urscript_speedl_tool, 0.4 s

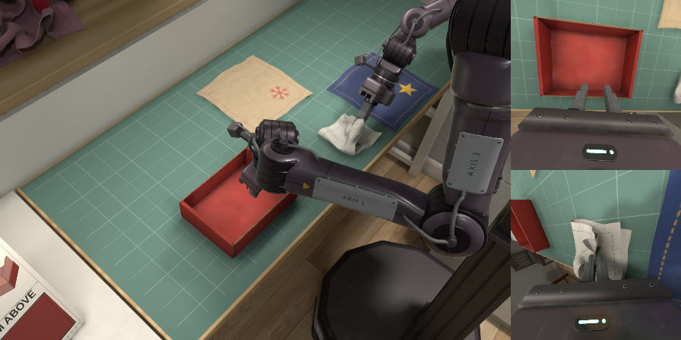R 299 942 889, -41 78 -47, 57 62 54, 2. L 34 861 622, -10 97 20, 67 -8 73, 30. Base. Camera 979, 2 79 61, 100 -3 0

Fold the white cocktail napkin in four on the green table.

speedl(in_tool([-0.005, 0.049, -0.004, 0.21, 0.01, 0.01]), a=5) # right
rq_move(255) # right
speedl(in_tool([0.000, 0.000, 0.000, 0.00, 0.00, 0.00]), a=5) # left
rq_move(185) # left
set_base([0.000, 0.000, 0.000])
